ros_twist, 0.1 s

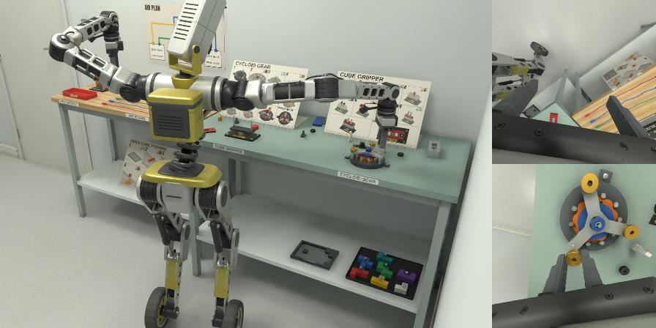R 202 -734 103, 0 0 -100, 98 20 0, 23. L 285 425 317, 0 0 -100, 91 41 0, 110. Base. Camera -1472 -601 778, 88 22 -43, 24 -97 0

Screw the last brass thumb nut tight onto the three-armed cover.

right_twist: {linear: {x: -0.002, y: 0.004, z: -0.061}, angular: {x: 0.00, y: 0.00, z: 0.53}}
right_gripper: {position: 0.000}
left_twist: {linear: {x: 0.000, y: 0.000, z: 0.000}, angular: {x: 0.00, y: 0.00, z: 0.00}}
left_gripper: {position: 0.110}
cmd_vel: {linear: {x: 0.000, y: 0.000}, angular: {z: 0.00}}
